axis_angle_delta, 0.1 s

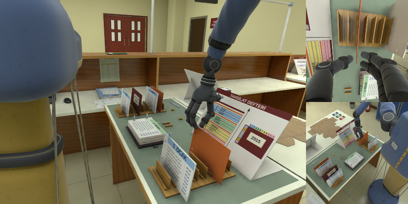R 70 -682 970, -4 13 -99, -27 95 13, 19, tips 0 -22 176, 15 19 178, -15 20 178. Base. Camera -664 -379 1333, 94 -12 -33, -12 -99 3

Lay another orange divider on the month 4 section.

position: -0.4 -0.1 -0.4; gripper: 1.1; thumb: 0.0 0.4 0.0; index: 0.0 -0.4 0.0; middle: 0.0 -0.5 0.0
